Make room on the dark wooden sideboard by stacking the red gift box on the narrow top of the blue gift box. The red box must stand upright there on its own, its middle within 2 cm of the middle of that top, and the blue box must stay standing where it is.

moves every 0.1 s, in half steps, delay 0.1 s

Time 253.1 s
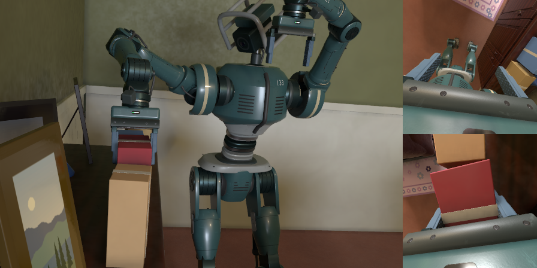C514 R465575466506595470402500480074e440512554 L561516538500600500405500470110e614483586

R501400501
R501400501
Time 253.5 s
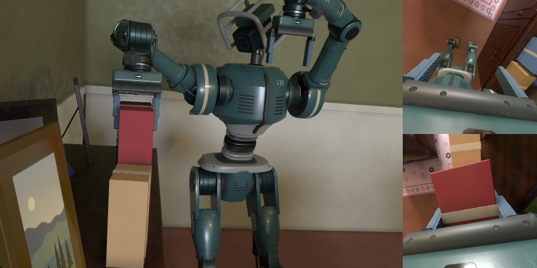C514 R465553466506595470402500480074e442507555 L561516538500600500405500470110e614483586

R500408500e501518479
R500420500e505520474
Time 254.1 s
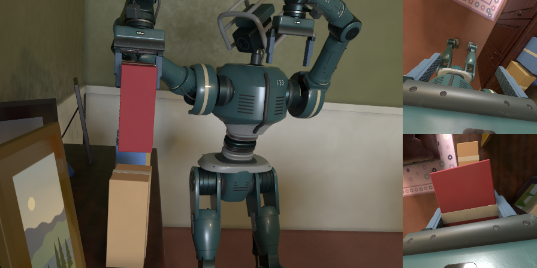C514 R465535466506595470402500480074e444512549 L561516538500600500405500470110e614483586

hold
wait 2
R499498513
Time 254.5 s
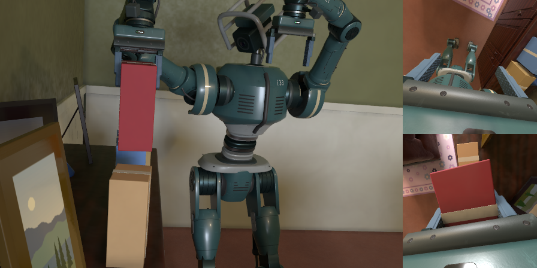C514 R465534466506595470402500480074e443512549 L561516538500600500405500470110e614483586

R496498527
R489498548
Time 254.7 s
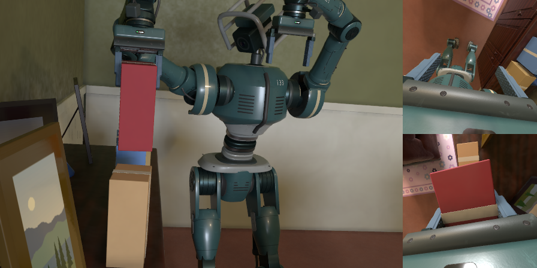C514 R465534467506595470402500480074e443513549 L561516537500600500405500470110e614483586

R484498568
R481498585
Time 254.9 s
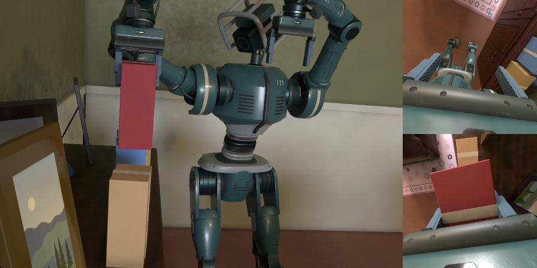C514 R464534471506595470402500480074e439514552 L561516538500600500405500470110e614483586

R479498596
R479498602501498499500
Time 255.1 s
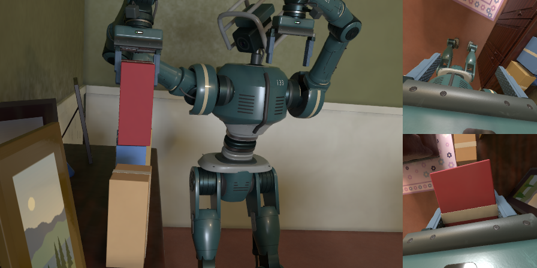C514 R462534482506595469402500480074e431521560 L561516538500600500405500470110e614483586

R479500599
R484502574
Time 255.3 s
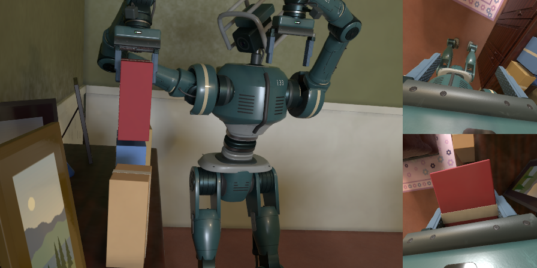C514 R459534493507595469402500480074e427528565 L561516538500600500405500470110e614483586

R491504544501500501500
R493504530
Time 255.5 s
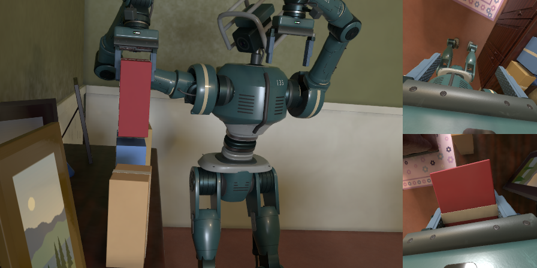C514 R458535499507595469402501479074e426531566 L561516538500600500405500470110e614483586

R493504530
R495508526e492516514
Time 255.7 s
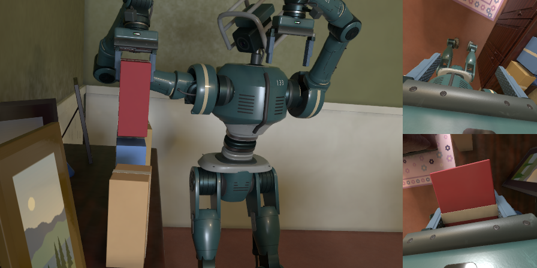C514 R457536503506595470402500480074e424534567 L561516537500600500405500470110e614483586

R496516516e492512517
R499516507e494516509
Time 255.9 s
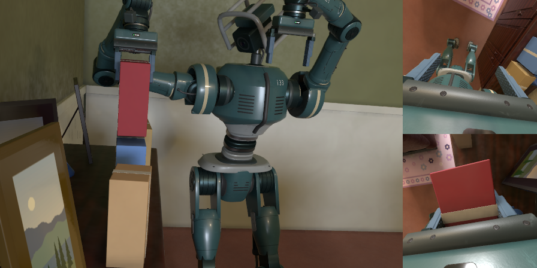C514 R456537506506595470402500479074e423536569 L561516538501600500404500470110e614483586

R500516503e496518504
R501512501
